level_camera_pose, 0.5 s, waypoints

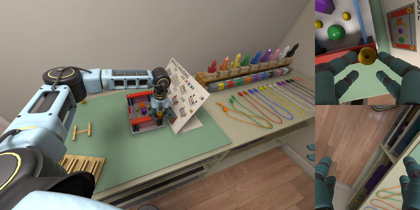R 473 328 104, 0 100 0, -76 0 65, 112, tips 19 -66 131, 19 66 131, -19 66 131, -19 -66 131. L 11 486 405, 0 100 -1, 100 0 4, 31, tips 19 24 131, 19 -23 131, -19 -23 131, -19 23 131. Base. Head 27 45. Camera 602, 0 71 71, 100 0 0
R618582276500600500424500565112t500500500i500500500m500500500r500500500 L503621351500600499600500504031t500500500i500500500m500500500r500500500 B500500500 E500500

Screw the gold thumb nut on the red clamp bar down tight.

L507621355500600500521500598031i500499500
